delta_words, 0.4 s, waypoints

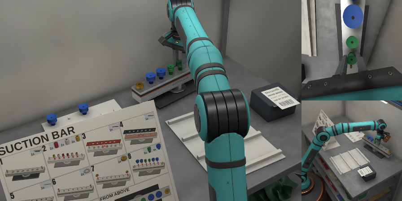R 81 733 1246, 0 100 3, -79 -2 61, 26. Base. Camera 849, -3 59 81, 100 4 0

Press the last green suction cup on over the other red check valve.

R up 2 tipaway 0 open 11 B500500500
